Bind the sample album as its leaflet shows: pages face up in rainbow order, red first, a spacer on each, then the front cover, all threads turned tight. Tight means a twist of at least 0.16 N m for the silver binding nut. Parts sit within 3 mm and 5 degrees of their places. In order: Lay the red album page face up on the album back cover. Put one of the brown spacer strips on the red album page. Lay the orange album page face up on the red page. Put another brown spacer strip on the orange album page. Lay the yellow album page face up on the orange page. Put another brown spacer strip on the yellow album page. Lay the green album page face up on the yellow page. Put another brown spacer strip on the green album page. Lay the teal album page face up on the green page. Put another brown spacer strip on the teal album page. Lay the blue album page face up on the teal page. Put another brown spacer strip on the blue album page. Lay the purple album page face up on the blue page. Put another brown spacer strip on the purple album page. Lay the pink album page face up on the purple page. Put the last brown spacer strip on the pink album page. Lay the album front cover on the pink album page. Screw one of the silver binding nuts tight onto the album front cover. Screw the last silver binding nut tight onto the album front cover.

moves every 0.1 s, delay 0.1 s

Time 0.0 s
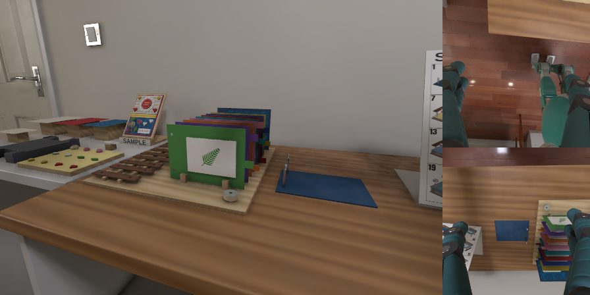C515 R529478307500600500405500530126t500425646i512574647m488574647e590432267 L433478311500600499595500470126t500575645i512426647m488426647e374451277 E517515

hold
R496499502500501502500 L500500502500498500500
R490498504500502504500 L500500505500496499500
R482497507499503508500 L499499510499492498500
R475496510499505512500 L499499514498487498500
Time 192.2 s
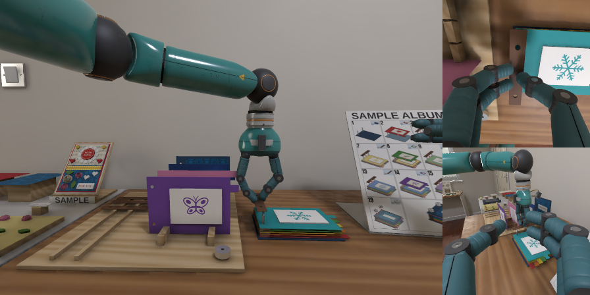C504 R583501331408500539539500592026t500478646i512521646m488521646e595499247 L522536364499600501600501495003t500509644i512488646m488489646e454468335 E536504

L500506500
L500506500
L500505500
L500505500
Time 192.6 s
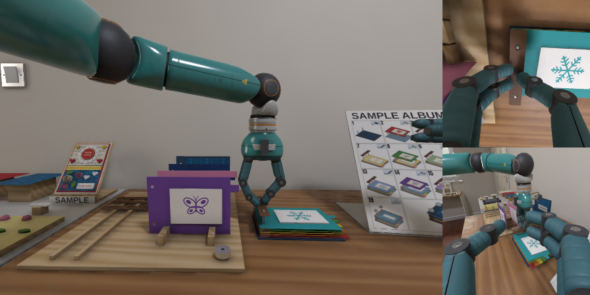C504 R583501331408500539539500592026t500478646i512521646m488521646e595499247 L523539364499600501600501495003t500509644i512488646m488489646e454469335 E536504

L500505500
L500504500
L500502500
L500501500
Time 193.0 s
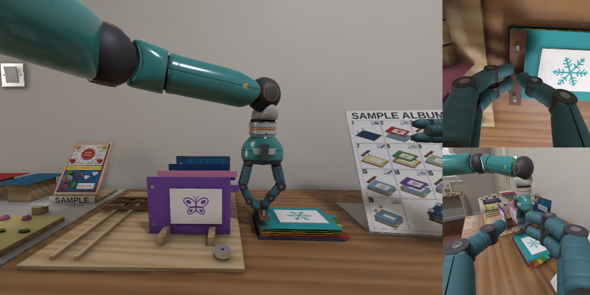C504 R583501331408500539539500592026t500478646i512521646m488521646e595499247 L523541364499600501600501495003t500509644i512488646m488489646e455471335 E536504

hold
hold
L500504500
L500507500
L500508500500500501500
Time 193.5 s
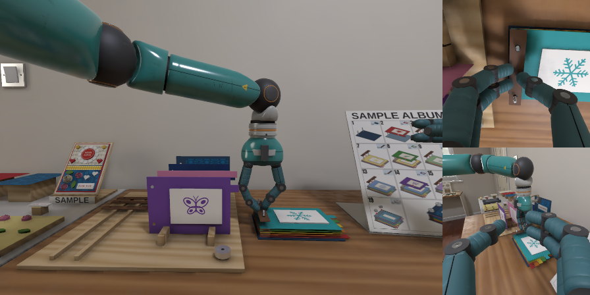C504 R583501331408500539539500592026t500478646i512521646m488521646e595499247 L523542364499600501600501495003t500509644i512488646m488489646e455471335 E536504

L500507500
hold
hold
hold
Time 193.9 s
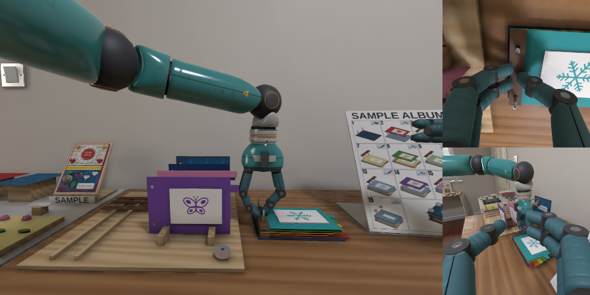C504 R583501331408500539539500592026t500478646i512521646m488521646e595499247 L523544364498600501600502495003t500509644i512488646m488489646e455472335 E536504

Lt500485492i500511495m500513494
Lt500493496i500506498m500507497
Lt500503500i500499500m500500499
Lt500506501i500497501m500497500
Lt500507502m500496501
Lt500505501
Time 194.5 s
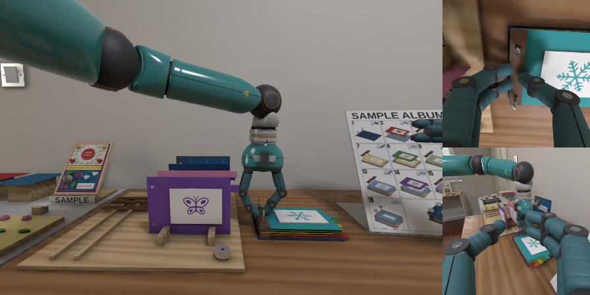C504 R583501331408500539539500592026t500478646i512521646m488521646e595499247 L523544364498600501600502495008t500513645i512487646m488488646e455472335 E536504

L500496500t500502500
L500490500m500499500
L500479500500498500500m500501500
L500469500500495500500
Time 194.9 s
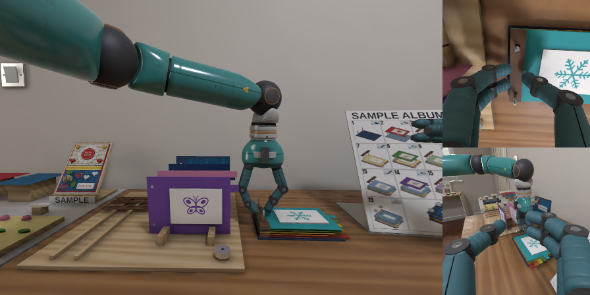C504 R583501331408500539539500592026t500478646i512521646m488521646e595499247 L523540364498600501600502496013t500516645i512486647m488485647e455470335 E536504

L500466500500491499500
L499470500499486500500
L497474501499483500500
L495476503500482500500m500499500
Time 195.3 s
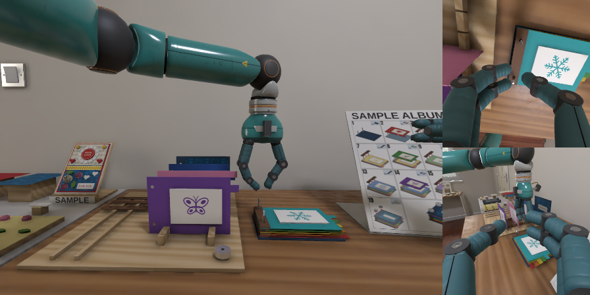C504 R583501331408500539539500592026t500478646i512521646m488521646e595499247 L523528364498600500599502512012t500516645i512486647m488486647e454465335 E536504

L493479504500482500500
L491482505500482500500
L488484506500481500500
L485486508500482500500
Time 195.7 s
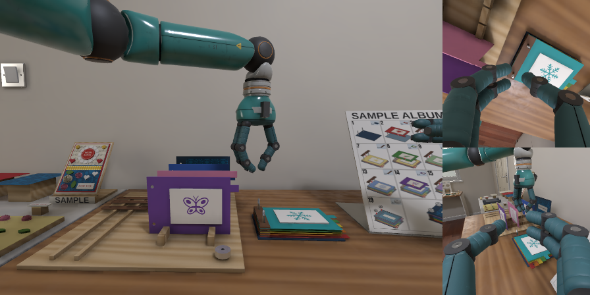C504 R583501331408500539539500592026t500478646i512521646m488521646e595499247 L518518366499600500591501542013t500516645i512486647m488485647e451460335 E536504

L483488509500482500500e488490498
L481490510500482500500
L479493512500482500500
L476495513500482500500
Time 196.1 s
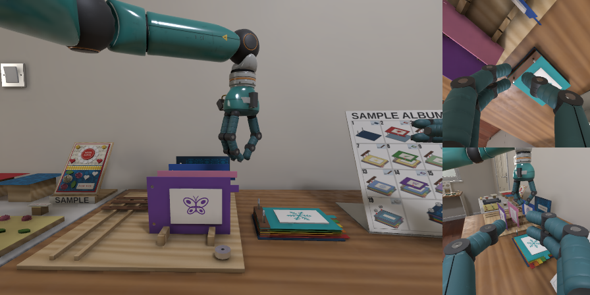C504 R583501331408500539539500592026t500478646i512521646m488521646e595499247 L510513371499600500576501565013t500516645i512486647m488485647e445457334 E536504

L474497514500482500500
L473499514500482500500
R496500501 L473500514500482500500
R490500504 L473500515500482500500
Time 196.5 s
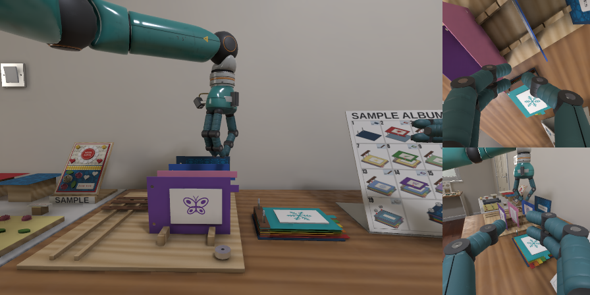C504 R582501331408500539539500592026t500478646i512521646m488521646e595500247 L498512377499600500555500584013t500516645i512486647m488485647e438457333 E536504

R480500509 L473500515500482500500
R469499513 L473500514500482500500
R462500515e487514503 L472500515500481500500
R460500517e486511505 L473500515500481500500
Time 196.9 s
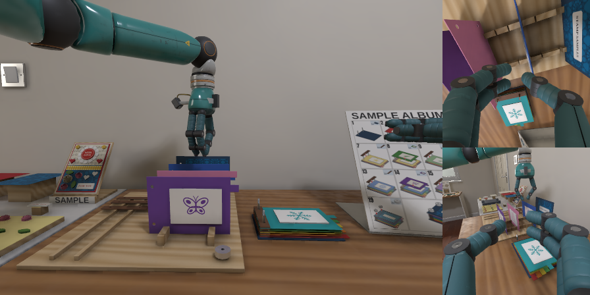C504 R572501336408500539539500592026t500478646i512521646m488521646e591503247 L488512383499600500533500594013t500516645i512486647m488485647e433457332 E536504

R460499517 L476502513500482500500
R461500516 L479505511500484500500
R467500514 L485507508500487500500
R476500510 L494511503500492500500
